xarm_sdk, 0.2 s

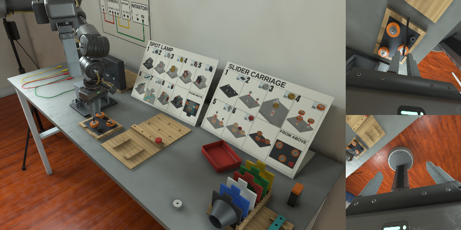R 360 -141 476, 0 0 -100, 0 -100 0, 110. L 416 267 89, -7 10 -99, -80 -60 0, 18. Base. Camera 346 -700 680, 33 77 -55, 92 -40 0
right.set_servo_cartesian([360.1, -141.1, 476.1, -180.0, 0.0, 0.0])
right.set_gripper_position(850)
left.set_servo_cartesian([416.2, 267.4, 88.7, -179.8, 7.2, -53.0])
left.set_gripper_position(139)
base.move(0.0, 0.0, 0.0)

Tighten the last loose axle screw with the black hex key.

right.set_servo_cartesian([360.4, -140.7, 476.2, -180.0, 0.0, 0.0])
left.set_servo_cartesian([412.2, 269.0, 84.2, -179.7, 8.4, -53.0])
